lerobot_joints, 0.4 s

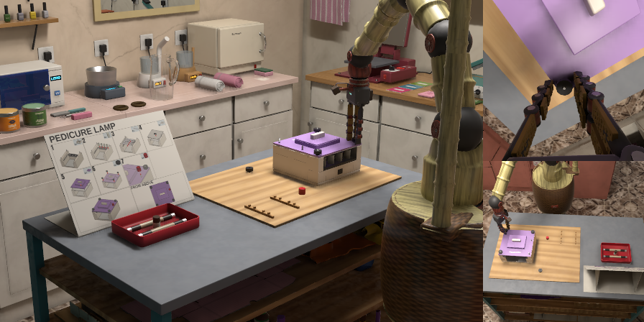R joints 35 21 29 81 0 49 93, 543 -357 138, 1 0 -100, 79 -61 1, 35. Torso joints 264. Base. Camera -692 1731 844, 61 -73 -31, -77 -64 0
{"j1.pos": 35.0, "j2.pos": 20.9, "j3.pos": 28.9, "j4.pos": 81.0, "j5.pos": 0.3, "j6.pos": 48.6, "j7.pos": 92.7, "grip.pos": 26, "t1.pos": 264.1, "forward.pos": 0.0, "left.pos": 0.0, "turn_left.pos": 0.0}

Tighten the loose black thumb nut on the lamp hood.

{"j1.pos": 35.0, "j2.pos": 21.0, "j3.pos": 28.8, "j4.pos": 80.8, "j5.pos": 0.1, "j6.pos": 48.9, "j7.pos": 37.7, "grip.pos": 26, "t1.pos": 264.1, "forward.pos": 0.0, "left.pos": 0.0, "turn_left.pos": 0.0}
